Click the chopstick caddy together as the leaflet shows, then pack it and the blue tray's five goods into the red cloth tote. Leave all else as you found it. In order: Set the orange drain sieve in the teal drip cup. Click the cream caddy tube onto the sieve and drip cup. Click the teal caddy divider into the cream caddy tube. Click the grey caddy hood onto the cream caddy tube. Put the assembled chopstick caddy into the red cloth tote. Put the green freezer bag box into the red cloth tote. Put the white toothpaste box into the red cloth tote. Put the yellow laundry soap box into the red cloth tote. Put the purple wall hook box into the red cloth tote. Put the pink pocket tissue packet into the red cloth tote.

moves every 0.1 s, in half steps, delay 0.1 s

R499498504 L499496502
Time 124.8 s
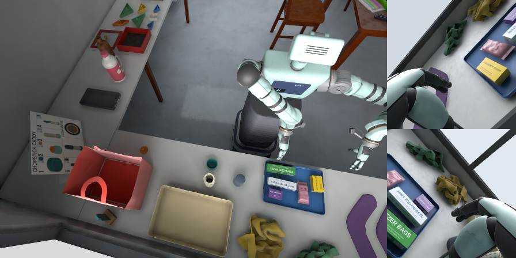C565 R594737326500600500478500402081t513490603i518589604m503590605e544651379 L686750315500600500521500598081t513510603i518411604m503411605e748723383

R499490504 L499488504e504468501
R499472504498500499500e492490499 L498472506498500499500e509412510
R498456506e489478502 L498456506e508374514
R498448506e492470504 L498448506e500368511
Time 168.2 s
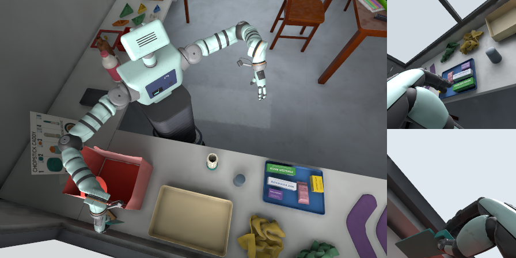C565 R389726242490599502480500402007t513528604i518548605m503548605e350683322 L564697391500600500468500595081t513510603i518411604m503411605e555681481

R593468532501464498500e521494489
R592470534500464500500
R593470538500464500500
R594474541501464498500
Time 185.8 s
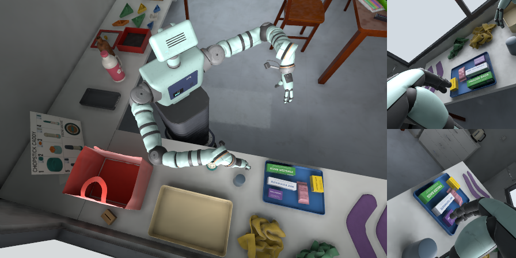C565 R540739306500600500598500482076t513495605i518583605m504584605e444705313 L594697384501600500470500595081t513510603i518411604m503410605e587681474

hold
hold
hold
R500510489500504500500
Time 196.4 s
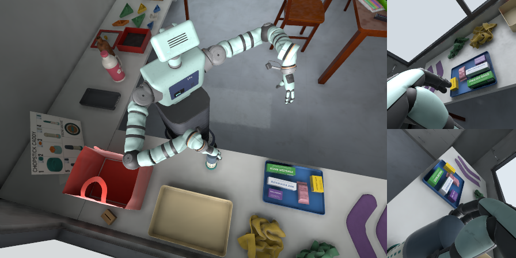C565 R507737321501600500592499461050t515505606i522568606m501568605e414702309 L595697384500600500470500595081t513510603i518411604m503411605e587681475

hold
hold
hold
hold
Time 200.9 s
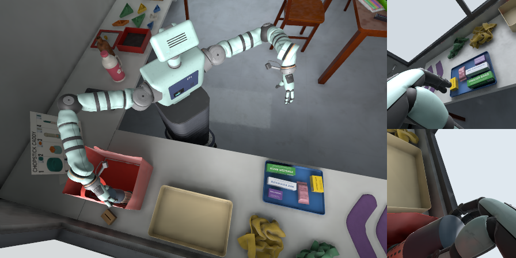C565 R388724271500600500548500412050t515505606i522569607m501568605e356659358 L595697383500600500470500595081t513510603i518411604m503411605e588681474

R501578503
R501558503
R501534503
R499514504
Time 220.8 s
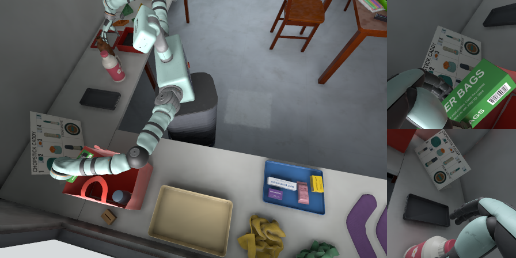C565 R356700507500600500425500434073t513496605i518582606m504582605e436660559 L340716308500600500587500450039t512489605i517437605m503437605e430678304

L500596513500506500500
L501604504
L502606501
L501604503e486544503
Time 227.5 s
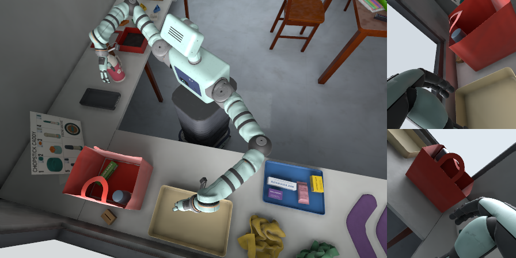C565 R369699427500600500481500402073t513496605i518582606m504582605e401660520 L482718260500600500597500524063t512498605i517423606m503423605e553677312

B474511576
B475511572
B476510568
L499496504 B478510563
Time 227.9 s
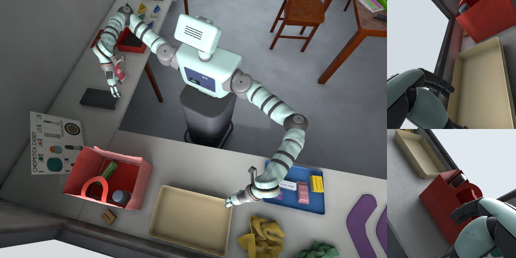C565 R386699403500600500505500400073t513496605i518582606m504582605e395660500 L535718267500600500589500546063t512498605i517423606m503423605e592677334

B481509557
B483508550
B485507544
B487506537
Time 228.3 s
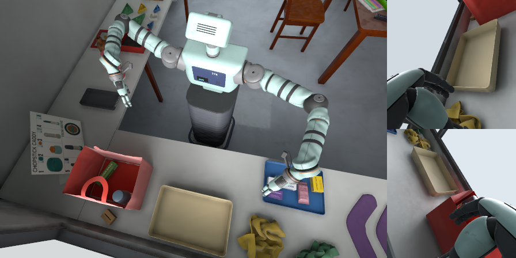C565 R402699388500600500522500402073t513496605i518582606m504582605e394660485 L571718279500600500580500560063t512498605i517423606m503423605e617678356

B490504528
B493503520
B496502512
hold
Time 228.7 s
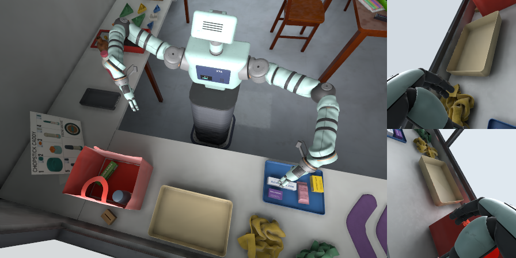C565 R410699383500600500530500404073t513496605i518582606m504582605e394660477 L588718288500600499575501566063t512498605i517423606m503423605e628678370

hold
hold
hold
hold
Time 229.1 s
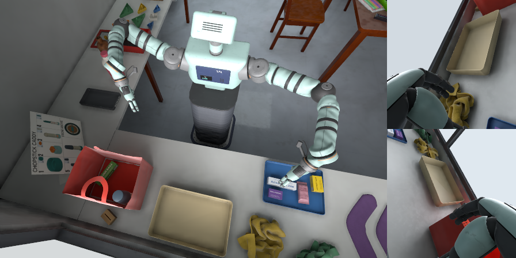C565 R409700382500600500530500405073t513496605i518582606m504582605e394660476 L588718288500600500575500567063t512498605i517423606m503423605e629678371

hold
hold
hold
L514508492500492500500
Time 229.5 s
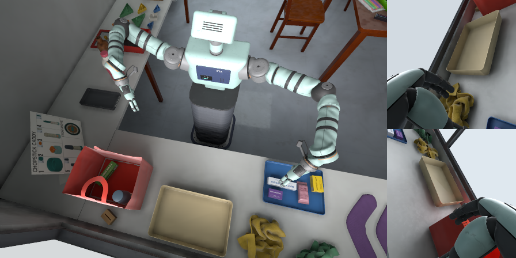C565 R410699382500600500530500405073t513496605i518582606m504582605e394660477 L588718288500600500575500567063t512498605i517423606m503423605e629677371

L530522483500484500500
L536544483500476500500
L534564489500470500500
L531578496498468499500
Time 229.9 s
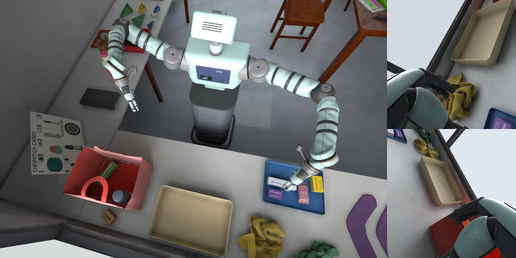C565 R409700382500600500530500405073t513496605i518582606m504582605e394660477 L594726285500600500564500577063t512498605i517423606m503423605e630679371

L527586501498468499500
L523588506500470500500
L522588510500474500500
L523588513498476499500
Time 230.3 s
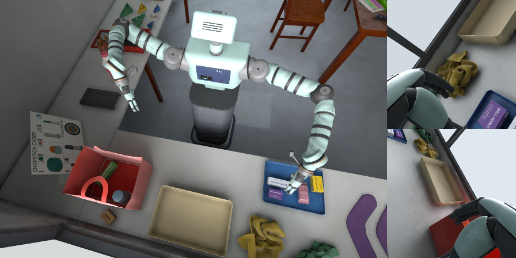C565 R410700382500600500530500405073t513496605i518582606m504582605e394660477 L600746285500600500544500590063t512498605i517423606m503423605e632684373

L524588517498478499500
L524586522500480500500e499518497
L523580523500484500500
L518562520500490500500
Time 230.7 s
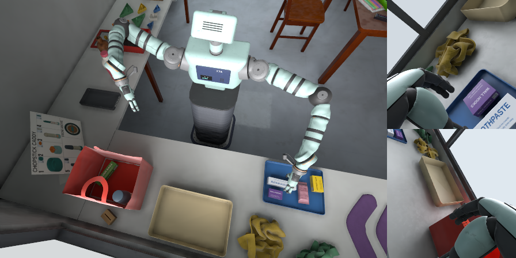C565 R410699382500600500530500405073t513496605i518582606m504582605e394660477 L605766288500600500529500596063t512498605i517423606m503423605e632688373

L515544516500494500500
L509522510
hold
hold
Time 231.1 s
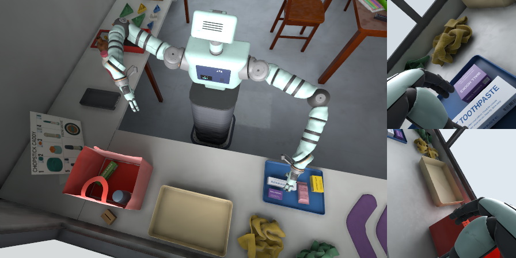C565 R410700382500600500530500405073t513496605i518582606m504582605e394660477 L608775291500600500525500597063t512498605i517423606m503423605e632692373

hold
L499514502t500497500i500503500m500505500
L499532502
L499540502m500505500
L499542502t500497500i500503500m500505500
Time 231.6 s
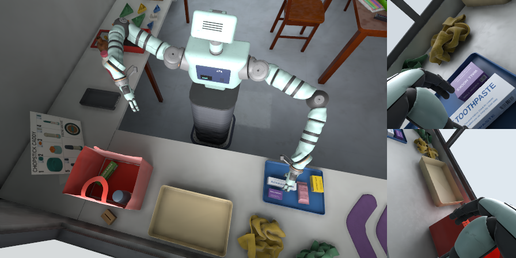C565 R410700382500600500530500405073t513496605i518582606m504582605e394660477 L608779291500600500525500597059t513497605i517425606m503426605e632695372

L501538503i501503500m500505500
L501530503t500497500m500505500
L501516503t500497500i500503500m500505500
Li500504500m500505500
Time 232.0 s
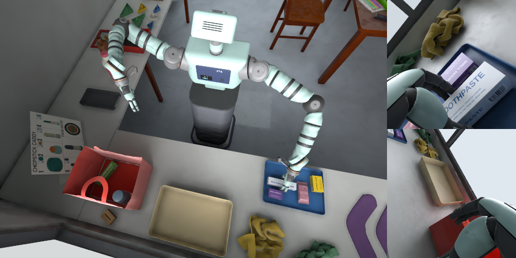C565 R410700382500600500530500405073t513496605i518582606m504582605e394660477 L608788291500600500525500597052t513494605i518428606m503432605e630700370

Lt500497500m500505500
Lt500497500i500504500m500501500
Lt500497500i500505500m500499500
Lt500496500i500505500
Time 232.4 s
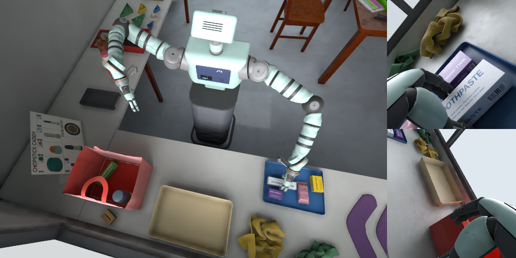C565 R410700382500600500530500405073t513496605i518582606m504582605e394660477 L608788291500600500525500597044t513491605i518432606m503437605e630701370

L499496502t500496500i500505500
Lt500496500i500506500
Lt500495500i500506500
Lt500497499i500503499m500502499
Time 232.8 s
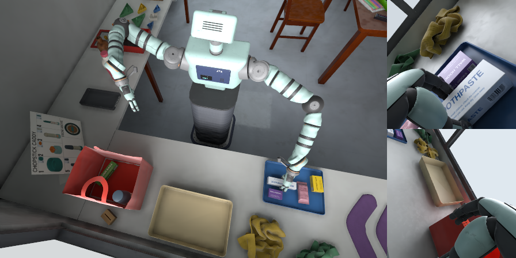C565 R410700382500600500530500405073t513496605i518582606m504582605e394660477 L608788291500600500525500597039t513488605i518438606m503435606e630701370

Lt501493499i500505499m500503499
Lt501489498i500507498m500504499
L499492502t501489498
L499470502t501488498i499509498m500504499
L499446502
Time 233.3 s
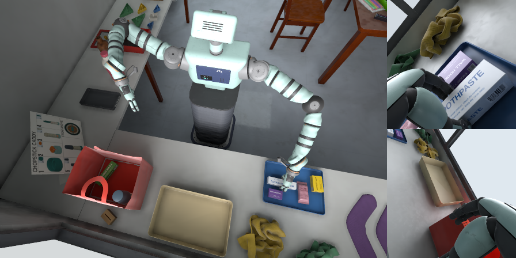C565 R410700382500600500530500405073t513496605i518582606m504582605e394660477 L608788291500600500525500597036t513486604i518438605m503437605e630701370

L497430501
L497420497500502500500m500503500
L491408488500508500500
L485398482500512500500
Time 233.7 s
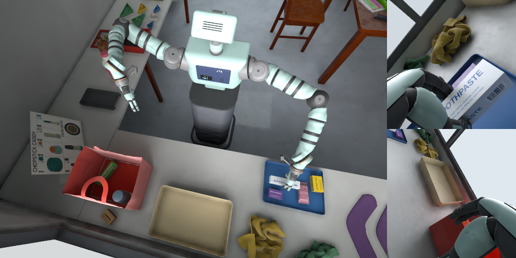C565 R410699382500600500530500405073t513496605i518582606m504582605e394660477 L607774290500600500526500597035t513486604i517438605m503438605e632693373

L483394481500514500500
L480394480500518500500
Re501500498 L477394481500520500500e491472490
L473396481500522500500e486476486
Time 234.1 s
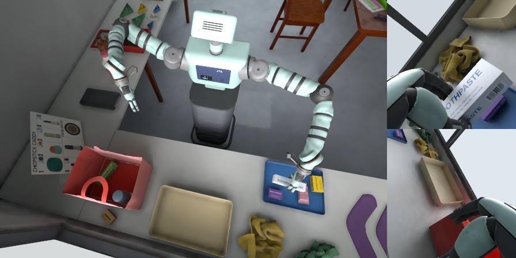C565 R410700382500600500530500405073t513496605i518582606m504582605e394660477 L604752286500600500537500593035t513486604i517438605m503438605e633685374

L469398480500526500500e483486481
L467400479500528500500e478488473
L460406481500530500500e471490464
L457416482500532500500e464490459
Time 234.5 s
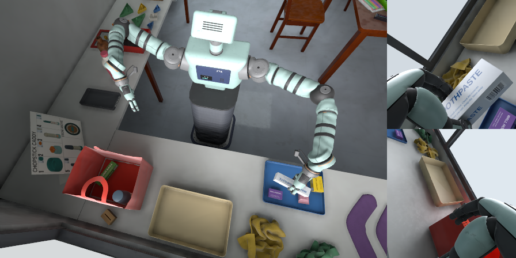C565 R410699382500600500530500405073t513496605i518582606m504582605e395660477 L597729281500600500554500584035t513486604i517438605m503438605e629681370

L462440486500528500500
L471462492500520500500
L485482499500510500500
hold
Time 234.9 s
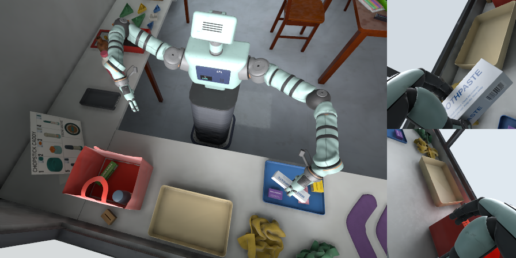C565 R409700382500600500530500405073t513496605i518582606m504582605e395660477 L589716277500600500571500571035t513486604i517438605m503438605e622679363

hold
Lt500489499m500504499
hold
hold
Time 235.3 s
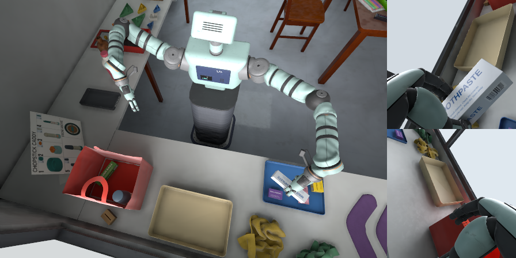C565 R410699382500600500530500405073t513496605i518582606m504582605e395660477 L588716277500600500571500570035t513486604i517438605m503438605e622679363

L499496502 B501500498
B502499492
B504498484
B507497476
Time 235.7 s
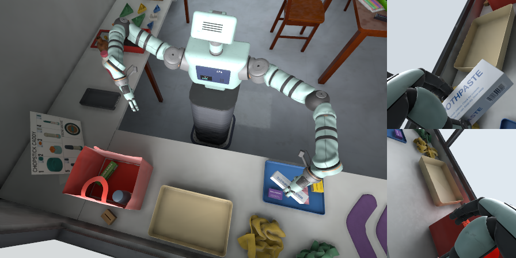C565 R409699383500600500529500404073t513496605i518582606m504582605e395660478 L586716276500600500572500569035t512486605i517439605m503438605e621679361

B509496468
B511495460
B514495452
B516494446
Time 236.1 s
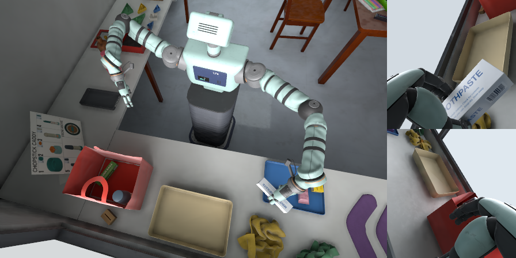C565 R400699391500600500519500402073t513496605i518582606m504582605e395660486 L567716267500600500578500562035t512486605i517439605m503438605e609679348

B517493440
B518492435
B519491430
B520490426
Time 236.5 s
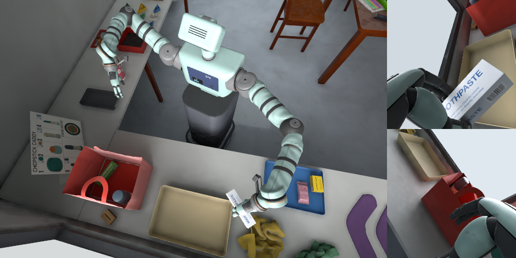C565 R386699407500600500501500400073t513496605i518582606m504582605e399660502 L527716255500600500589500547035t512486605i517439605m503438605e584679327

B521490423
B522490421
B522490420
B522490420
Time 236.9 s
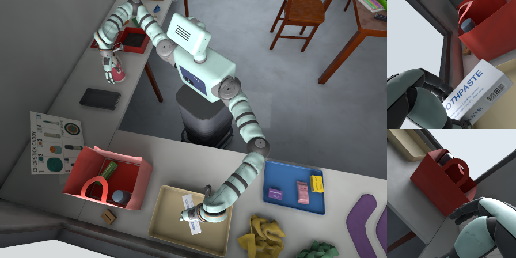C565 R373700432500600500477500403073t513496605i518582606m504582605e408660521 L474716251500600500597500524035t512486605i517439605m503438605e546679308

B522490421
B521490423
B520490425
B520491428
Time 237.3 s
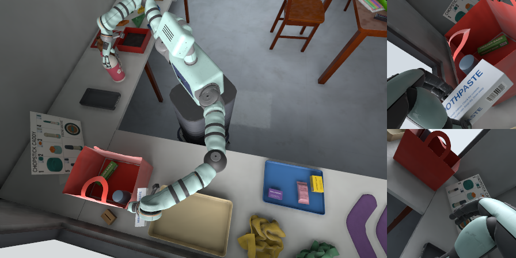C565 R366700461500600500454500411073t513496605i518582606m504582605e422660539 L419716260500600500600500500035t512486605i517439605m503438605e503679298

B519492432
B518492437
B516493443
B514494449
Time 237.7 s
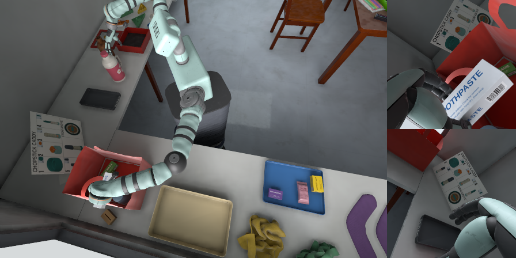C565 R366700486500600500436500423073t513496605i518582606m504582605e437660550 L375716279500600500598500478035t512486605i517439605m503438605e465679298

B512494456
B510495463
L504496501 B508497471
B506498479
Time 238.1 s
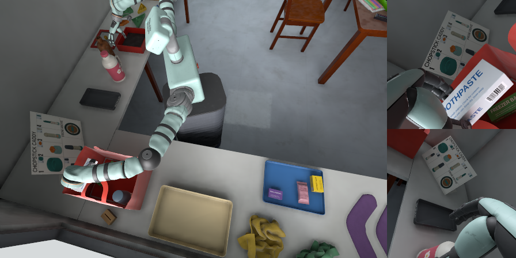C565 R368700503500600500426500433073t513496605i518582606m504582605e448660556 L349716297500600500594500465035t512486605i517439605m503438605e441679302

B504499487
hold
hold
hold
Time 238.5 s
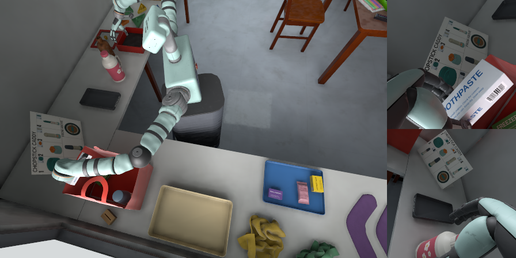C565 R370700508500600500423500436073t513496605i518582606m504582605e452660558 L341716303500600500592500461035t512486605i517439605m503438605e433679304

hold
hold
L501496504500502500500
L493494519500508500500
